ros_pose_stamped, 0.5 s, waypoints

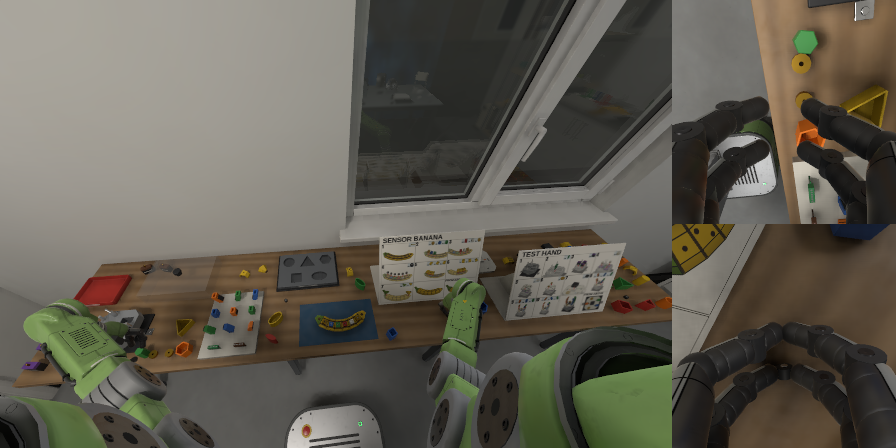R 428 -504 22, 14 -22 -96, -85 -52 0, 0, tips 18 -7 146, 18 6 146, -18 12 147, -18 -12 147. L 362 599 147, 0 0 -100, 99 -16 0, 22, tips 18 19 147, 18 -19 147, -18 -19 147, -18 19 147. Base. Camera 113 -7 917, 68 -7 -73, -10 -100 0
right_pose: {position: {x: 0.4285, y: -0.5045, z: 0.0219}, orientation: {x: 0.865, y: -0.484, z: 0.117, w: 0.064}}
right_gripper: {position: 0.0000}
right_thumb: {thumb_x: 0.0184, thumb_y: -0.0072, thumb_z: 0.1457}
right_index: {index_x: 0.0184, index_y: 0.0062, index_z: 0.1457}
right_middle: {middle_x: -0.0184, middle_y: 0.0120, middle_z: 0.1470}
right_ring: {ring_x: -0.0184, ring_y: -0.0124, ring_z: 0.1471}
left_pose: {position: {x: 0.3622, y: 0.5994, z: 0.1467}, orientation: {x: -0.762, y: -0.648, z: 0.000, w: 0.002}}
left_gripper: {position: 0.0221}
left_thumb: {thumb_x: 0.0185, thumb_y: 0.0193, thumb_z: 0.1468}
left_index: {index_x: 0.0184, index_y: -0.0188, index_z: 0.1469}
left_middle: {middle_x: -0.0184, middle_y: -0.0188, middle_z: 0.1468}
left_ring: {ring_x: -0.0184, ring_y: 0.0186, ring_z: 0.1468}
base: {forward: 0.0000, left: 0.0000, turn_left: 0.000}

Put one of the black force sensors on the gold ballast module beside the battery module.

right_pose: {position: {x: 0.4268, y: -0.5029, z: 0.0275}, orientation: {x: 0.850, y: -0.476, z: 0.198, w: 0.112}}
right_thumb: {thumb_x: 0.0184, thumb_y: -0.0051, thumb_z: 0.1458}
right_index: {index_x: 0.0184, index_y: 0.0036, index_z: 0.1442}
right_middle: {middle_x: -0.0184, middle_y: 0.0048, middle_z: 0.1443}
right_ring: {ring_x: -0.0184, ring_y: -0.0051, ring_z: 0.1443}
left_pose: {position: {x: 0.3621, y: 0.5994, z: 0.1468}, orientation: {x: -0.762, y: -0.648, z: 0.000, w: 0.002}}
left_thumb: {thumb_x: 0.0185, thumb_y: 0.0197, thumb_z: 0.1467}
left_index: {index_x: 0.0184, index_y: -0.0187, index_z: 0.1469}
left_middle: {middle_x: -0.0184, middle_y: -0.0184, middle_z: 0.1469}
left_ring: {ring_x: -0.0184, ring_y: 0.0184, ring_z: 0.1469}
base: {forward: -0.0003, left: 0.0002, turn_left: 0.000}
